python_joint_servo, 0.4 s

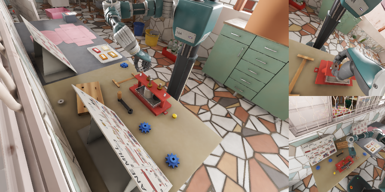R joints 83 36 -89 100 121 -89 -92, 404 -43 146, 0 0 -100, -91 42 0, 21, tips 15 28 124, 24 62 125, 6 64 125, -10 43 56, -22 41 51. Torso joints 710. Base. Camera 913 372 592, -58 -41 -71, -67 74 11
arm.servo_j([1.453, 0.632, -1.559, 1.748, 2.111, -1.551, -1.609])
arm.gripper.move(0.021)
arm.move_thumb(0.015, 0.028, 0.124)
arm.move_index(0.024, 0.062, 0.125)
arm.move_middle(0.006, 0.064, 0.125)
arm.move_ring(-0.010, 0.043, 0.056)
arm.move_little(-0.022, 0.041, 0.051)
torso.move(0.710)
base.move(0.000, 0.000, 0.000)

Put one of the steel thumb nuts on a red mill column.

arm.servo_j([1.440, 0.632, -1.563, 1.741, 2.098, -1.546, -1.620])
arm.gripper.move(0.006)
arm.move_thumb(0.018, 0.047, 0.118)
arm.move_index(0.023, 0.052, 0.123)
arm.move_middle(0.006, 0.055, 0.122)
arm.move_little(-0.021, 0.041, 0.051)
